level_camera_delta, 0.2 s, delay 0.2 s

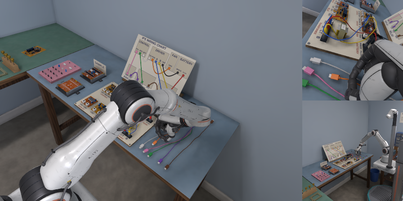R 146 880 704, -14 98 -10, -58 0 81, 0, tips 25 56 155, 27 73 157, 10 64 90, -15 61 80, -31 59 73. Base. Camera 1719, 7 66 74, 99 -11 0

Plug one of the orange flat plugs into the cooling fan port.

R502519502500500500500t500504498i501495497m500500500r500500501l501500500 B500500500
